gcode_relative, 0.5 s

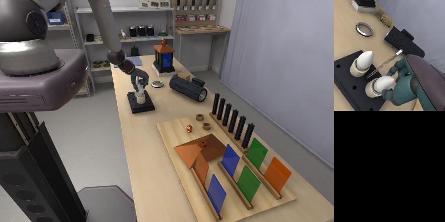R 296 408 120, 1 3 -100, 81 58 3, 15, tips 12 26 125, 17 68 125, 7 45 70, -10 42 61, -22 41 56. Base. Camera 367 -487 578, 7 82 -56, 100 -8 1

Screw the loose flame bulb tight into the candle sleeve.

G91 G1 X0.1 Y-0.2 Z-0.9 A0.0 B0.0 C0.0 S21.8
M100 (thumb) -9.7 -13.7 2.0
M100 (index) 6.2 12.9 1.8
